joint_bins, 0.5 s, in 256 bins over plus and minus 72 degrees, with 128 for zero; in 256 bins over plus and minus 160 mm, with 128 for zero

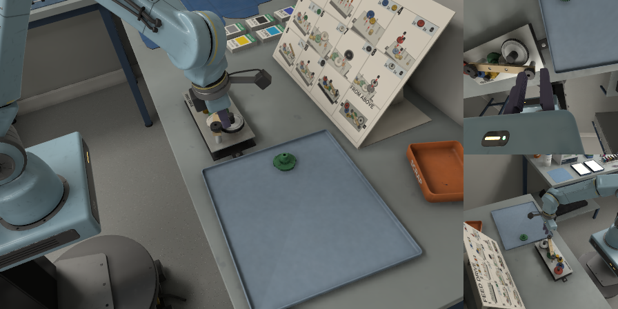R joints -15 29 -48 107 19 62 120, 524 -149 116, 14 6 -99, -12 -99 -8, 22. Torso joints 405. Base. Camera 396 -674 589, 16 67 -73, 92 -36 -12

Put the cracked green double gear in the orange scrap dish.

169 127 161 128 178 117 53 80 128 128 128 128
